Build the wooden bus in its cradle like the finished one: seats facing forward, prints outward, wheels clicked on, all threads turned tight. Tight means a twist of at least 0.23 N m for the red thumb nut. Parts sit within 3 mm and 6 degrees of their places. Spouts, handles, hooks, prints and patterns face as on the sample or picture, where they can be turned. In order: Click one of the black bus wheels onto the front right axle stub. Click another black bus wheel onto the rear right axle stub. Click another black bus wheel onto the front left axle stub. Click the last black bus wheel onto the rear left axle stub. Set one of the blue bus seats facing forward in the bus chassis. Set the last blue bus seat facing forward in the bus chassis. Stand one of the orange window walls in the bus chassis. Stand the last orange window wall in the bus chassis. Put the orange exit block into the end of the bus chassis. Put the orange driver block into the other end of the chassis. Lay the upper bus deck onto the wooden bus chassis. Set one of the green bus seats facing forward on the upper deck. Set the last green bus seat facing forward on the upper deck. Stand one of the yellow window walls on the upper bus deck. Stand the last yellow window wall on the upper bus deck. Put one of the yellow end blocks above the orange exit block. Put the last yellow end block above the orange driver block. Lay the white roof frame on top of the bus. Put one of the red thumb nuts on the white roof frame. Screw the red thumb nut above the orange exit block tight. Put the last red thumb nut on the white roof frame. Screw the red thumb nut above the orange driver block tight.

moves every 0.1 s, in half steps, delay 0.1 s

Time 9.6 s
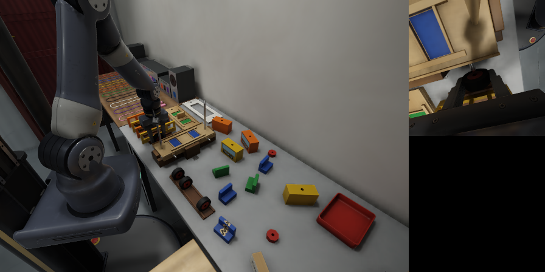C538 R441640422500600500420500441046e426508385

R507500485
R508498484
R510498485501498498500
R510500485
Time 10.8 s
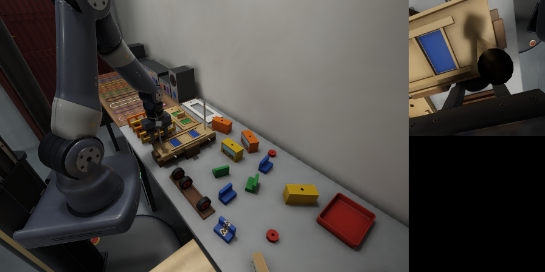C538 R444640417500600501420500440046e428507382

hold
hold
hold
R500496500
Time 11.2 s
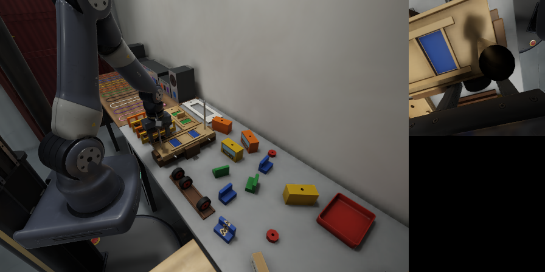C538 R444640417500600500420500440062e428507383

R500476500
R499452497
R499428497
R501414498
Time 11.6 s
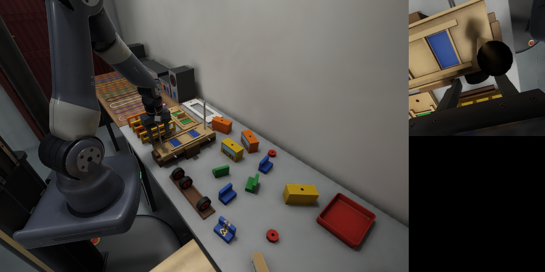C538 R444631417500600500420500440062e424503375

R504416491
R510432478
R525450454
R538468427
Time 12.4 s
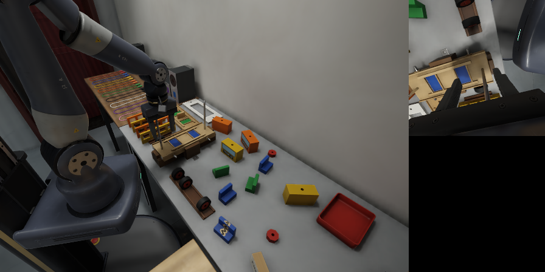C538 R456614396500600501420501440062e415497352

R548520405
R547530414
R530544443
R514556471
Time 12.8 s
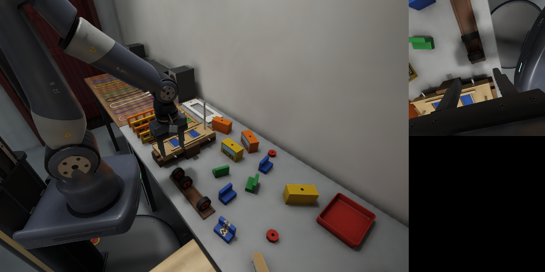C538 R466619377501600502420502440062e417497349

R505556492
R502548497
R499526497500500500500
hold
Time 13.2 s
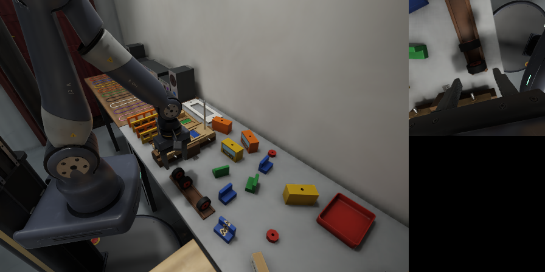C538 R467630375501600501420501440062e428499354

R500500500
hold
R500502500
R500514500
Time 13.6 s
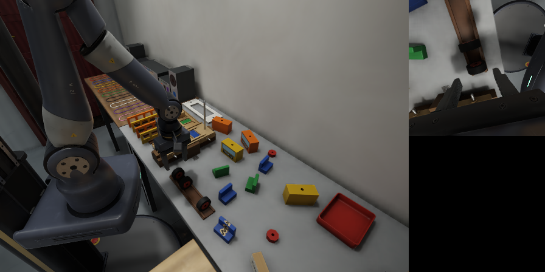C538 R467630375501600501420501440062e429499355

R500532500501502503500
R500548500
R500556500
R498548499
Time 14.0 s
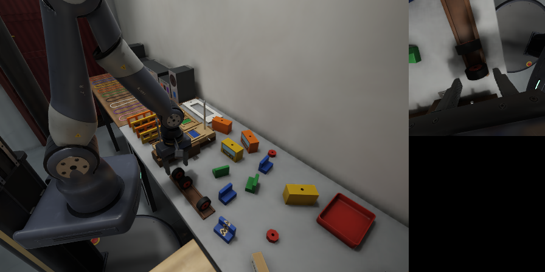C538 R467638375499600501420500441062e437502358

R498534499
R499518497
hold
R498500499
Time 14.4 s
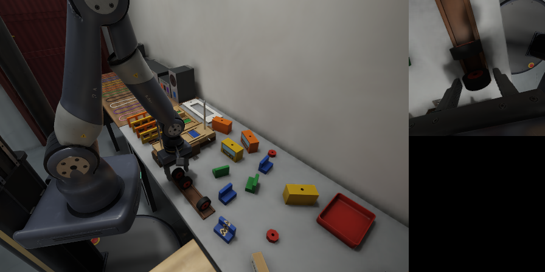C538 R467645375500600501420500440062e445506363

R498500499500500500475
hold
hold
hold
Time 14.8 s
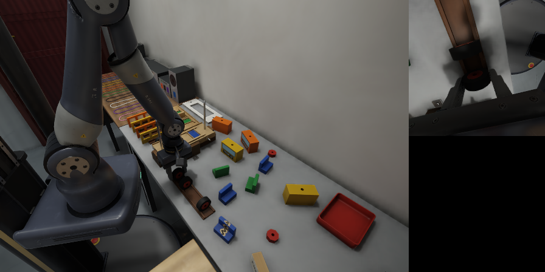C538 R467645375500600501420500440047e445506363

hold
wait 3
R500480500
R502458501
R499436504
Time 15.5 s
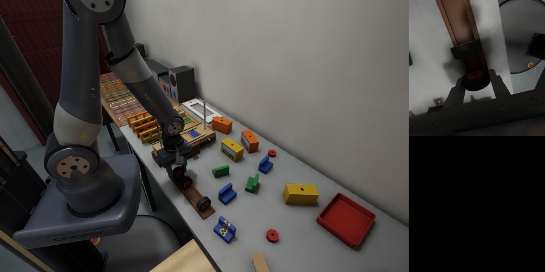C538 R467642375500600501420500440046e444505362

R501420510
R502410523
R504408538
R504416555
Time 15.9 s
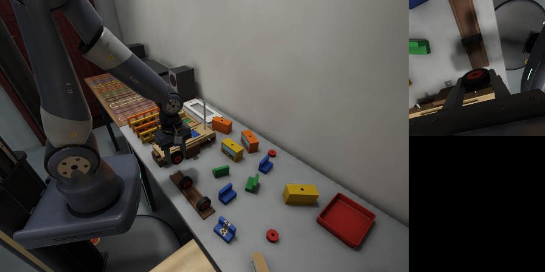C538 R467624379500600501420501440046e427499354

R506426568500500500500
R507440581
R508452591500500500500
R509468596
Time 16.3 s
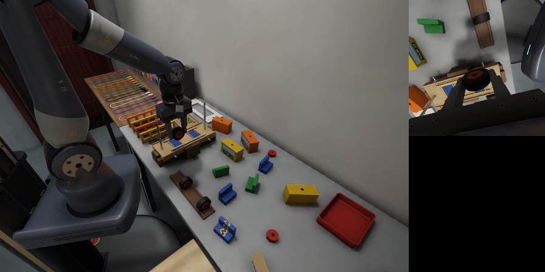C538 R468609395500600501420500440046e419497352

R509482599
R510494602
R511504600
R511518598
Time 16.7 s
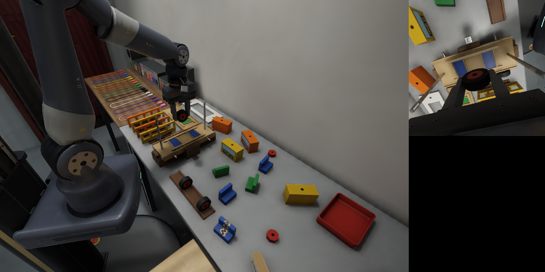C538 R470606417500600500420500440046e425499362

R510530595
R512542591501500498500
R512554584
R510570569
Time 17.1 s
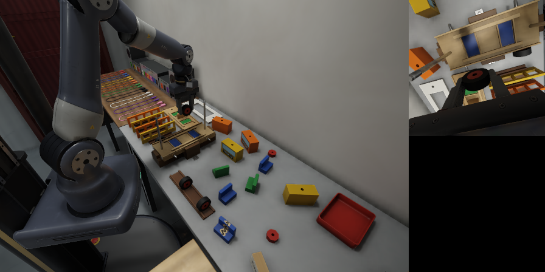C538 R473613438500600500420500440046e433506378

R512582551
R510586528
R507582512
R503564499
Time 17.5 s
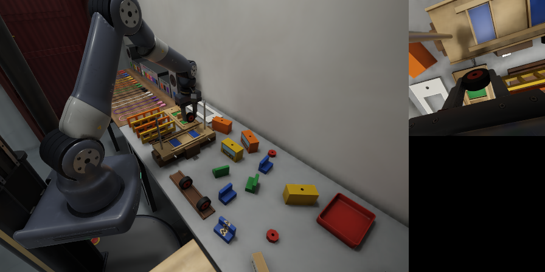C538 R475631448500600500420500440046e440517393

R502546497
R499522497
hold
hold
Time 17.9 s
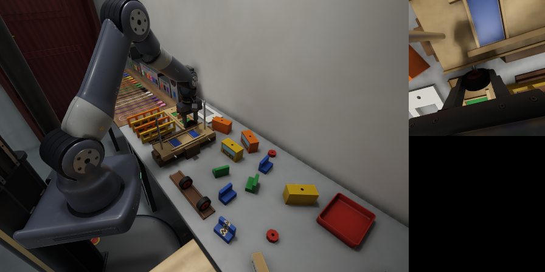C538 R475640448500600501420500440046e443522397

hold
R503498492
R506498487500502500500
R510498485
R510498485
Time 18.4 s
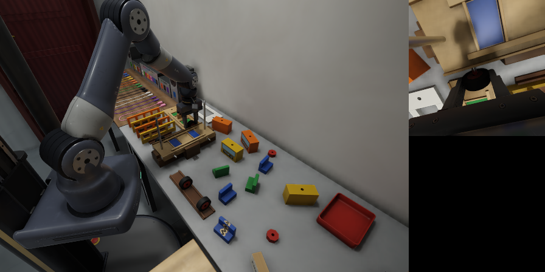C538 R476640447500600501419500441046e444521397

R510498485
R509498487
R509500487
R509500487
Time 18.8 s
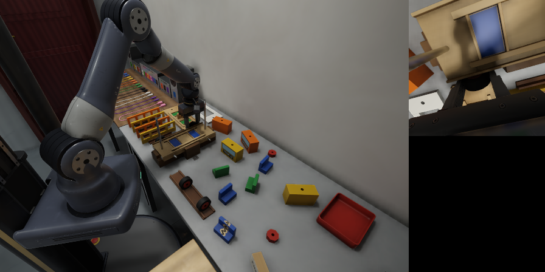C538 R478639444500600501419500441046e445521395

R506498487
hold
hold
R500498493
R499498494497498498516
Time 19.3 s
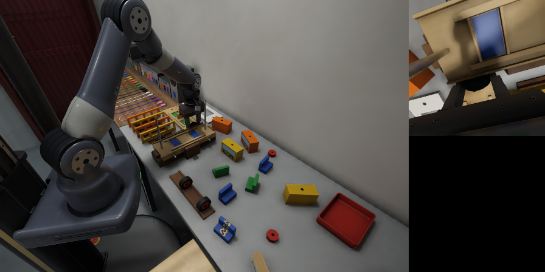C538 R479640443500600502419501441046e445520395

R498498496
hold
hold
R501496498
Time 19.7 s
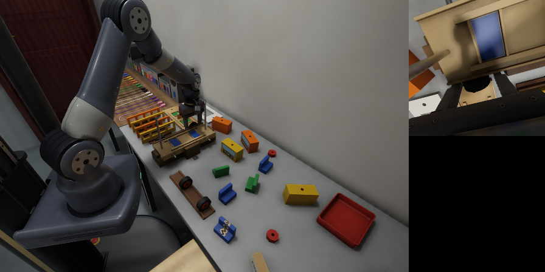C538 R479639443500600501419501441062e445520395

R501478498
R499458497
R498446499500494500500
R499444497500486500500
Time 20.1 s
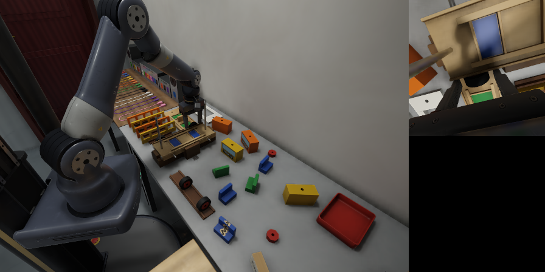C538 R479635443501600500419501441062e444518393

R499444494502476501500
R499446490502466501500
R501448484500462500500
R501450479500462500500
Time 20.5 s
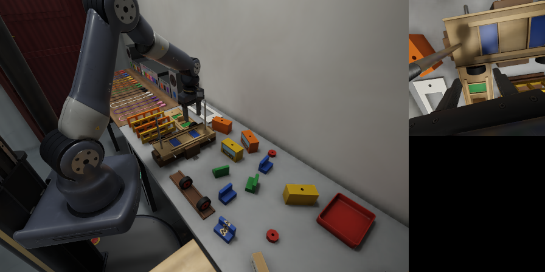C538 R479623442500600501431501428062e440513387

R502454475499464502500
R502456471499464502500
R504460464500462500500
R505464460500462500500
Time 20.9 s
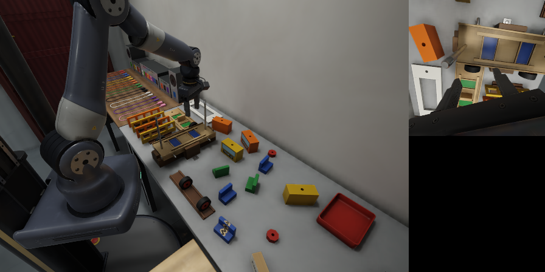C538 R479613437500600501454501411062e437509381

R505468456500462500500
R504474453500464500500
R506478451500464500500
R507480449500462500500
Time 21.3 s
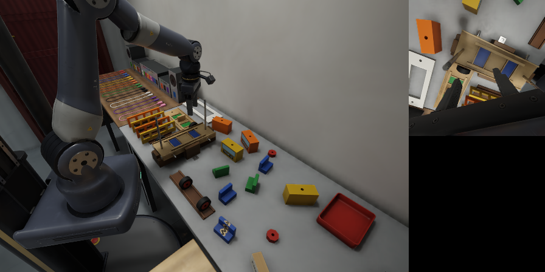C538 R480606428500600501481501402062e434504373

R506482447500462500500
R506486447500462500500
R506492447500462500500
R506494447500462500500
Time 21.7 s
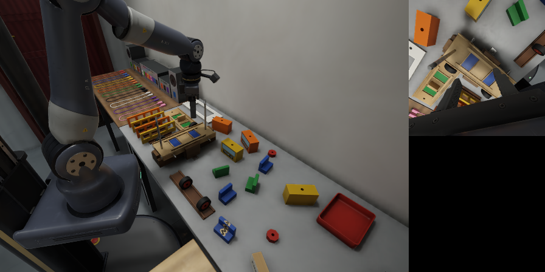C538 R482603417500600501509501400062e431501366

R506494447500462500500
R506496447500464500500
R506498447500464500500
R506500447498462499500
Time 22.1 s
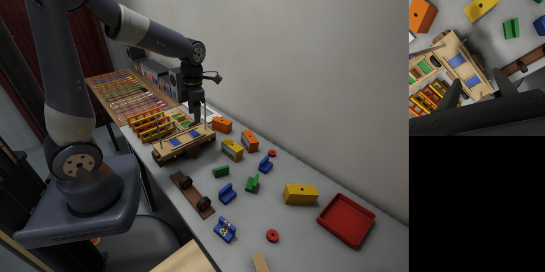C538 R483602406500600502536502407062e428500360

R506502447498462499500
R506504447500462500500
R507506445500462500500
R506506447500462500500
